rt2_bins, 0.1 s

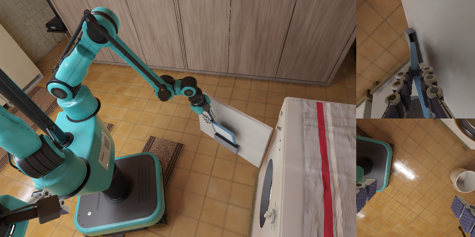R 248 -479 1104, 0 0 -100, 0 -100 0, 116. L 643 71 668, 33 -4 -94, 78 58 25, 12. Camera 520 -564 1500, -4 64 -77, 98 -13 -15

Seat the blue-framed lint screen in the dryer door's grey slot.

0 128 128 128 128 128 128 0 130 129 124 128 131 129 255
